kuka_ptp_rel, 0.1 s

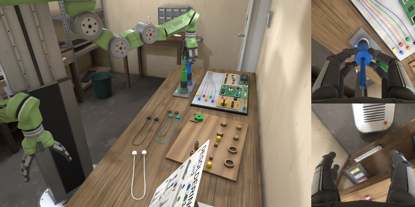R joints -15 -57 60 110 120 148 49, 272 -146 842, 0 0 -100, 9 100 0, 126, tips 18 -74 147, 18 74 147, -18 74 147, -18 -74 147. L joints 80 48 42 14 133 130 -149, 180 789 969, 0 0 -100, 93 -36 0, 20, tips 19 18 146, 18 -18 146, -18 -18 146, -18 18 146. Torso joints 679. Base. Camera 959 -232 1427, -63 58 -51, 69 72 -3

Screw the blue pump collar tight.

L: GRIP(24.0)
L: SET_thumb({thumb_x 0.2, thumb_y 1.5, thumb_z 0.2})
